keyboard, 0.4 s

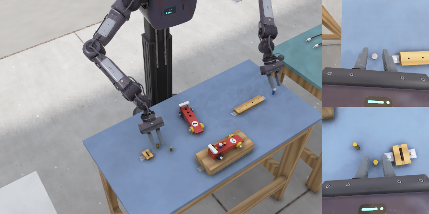R -50 1361 1036, 30 77 -56, -88 0 -48, 28. L 574 1327 1385, 27 78 -56, -90 -1 -44, 32. Base. Camera 1396, -2 73 68, 100 3 0

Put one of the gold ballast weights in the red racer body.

R> x12
